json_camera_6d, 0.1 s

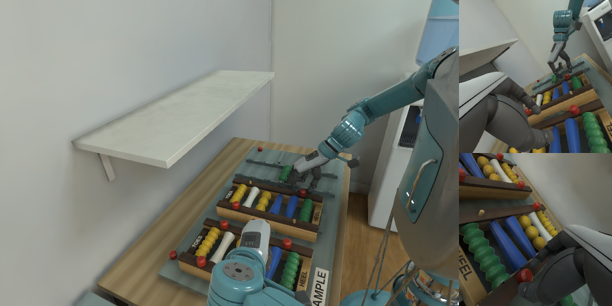R 241 116 820, 3 86 51, -100 -2 8, 16, tips 15 25 124, 16 69 126, 6 43 73. L 76 206 527, 26 57 78, -5 81 -58, 17, tips 15 -25 124, 16 -70 126, 6 -43 74. Base. Camera 618, -6 -86 -50
{"right": {"position": [0.241, 0.116, 0.820], "rotation": [-0.082, 0.507, -0.858, -0.996, -0.020, 0.083], "gripper": 0.016, "thumb": [0.015, 0.025, 0.124], "index": [0.016, 0.069, 0.126], "middle": [0.006, 0.043, 0.073]}, "left": {"position": [0.076, 0.206, 0.527], "rotation": [0.964, -0.117, -0.240, -0.045, 0.814, -0.580], "gripper": 0.017, "thumb": [0.015, -0.025, 0.124], "index": [0.016, -0.070, 0.126], "middle": [0.006, -0.043, 0.074]}, "base": [0.000, 0.000, 0.000]}

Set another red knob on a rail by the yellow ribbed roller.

{"right": {"position": [0.236, 0.094, 0.827], "rotation": [-0.037, 0.532, -0.846, -0.999, -0.006, 0.040], "gripper": 0.016, "thumb": [0.015, 0.025, 0.124], "index": [0.016, 0.069, 0.126], "middle": [0.006, 0.043, 0.073]}, "left": {"position": [0.076, 0.206, 0.527], "rotation": [0.964, -0.117, -0.240, -0.046, 0.813, -0.581], "gripper": 0.017, "thumb": [0.016, -0.024, 0.124], "index": [0.016, -0.070, 0.126], "middle": [0.006, -0.043, 0.074]}, "base": [0.000, 0.000, 0.000]}
